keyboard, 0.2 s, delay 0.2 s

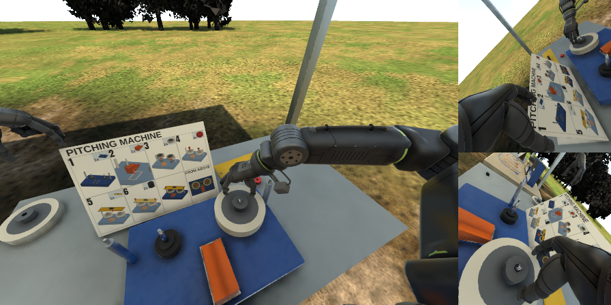R 29 377 255, 2 100 0, -98 2 19, 61, tips 13 2 105, 20 76 106, 5 76 106, -9 34 52, -18 33 48. L -445 227 272, 0 100 0, -70 0 -72, 70, tips 13 2 104, 20 -81 105, 5 -80 105, -8 -34 56, -18 -33 50. Base. Camera 544, 0 66 75, 100 0 0

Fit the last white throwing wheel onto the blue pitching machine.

R> d12 f9 w40 q1 ring 0 0 1 L> a34 f15 s4 q9 x1
